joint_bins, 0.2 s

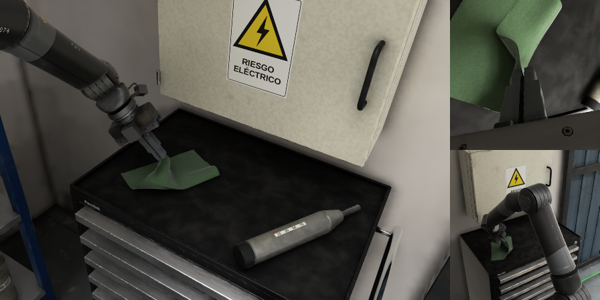R joints 35 27 1 106 -48 46 15, 461 -431 91, -16 -54 -83, -23 -80 56, 2. Camera -328 -345 686, 77 -24 -59, -26 -96 7

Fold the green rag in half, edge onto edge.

119 136 129 108 137 150 133 0
